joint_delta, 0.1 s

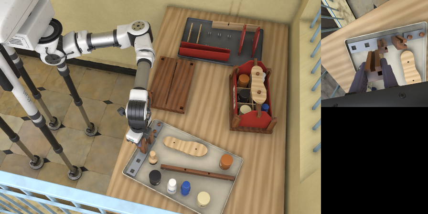R joints -23 98 86 106 82 91 111, 663 -245 174, 0 -1 -100, 24 97 -1, 26. Torso joints 611. Base. Camera 857 -741 1279, -12 51 -85, 98 22 0

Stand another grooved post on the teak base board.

R429506488500490514538475 B500500500
